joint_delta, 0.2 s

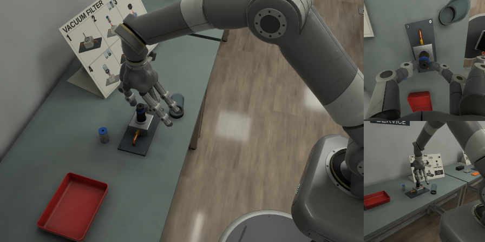R joints -3 45 -4 81 -14 64 160, 699 0 134, -1 0 -100, -100 -1 1, 32, tips 0 -28 176, 30 122 159, 0 26 178, -30 125 157. Torso joints 825. Camera 277 574 936, 26 -57 -78, -88 -48 5

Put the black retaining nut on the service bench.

R500500500500500500500491t500505500i500502498m500495500r500499500
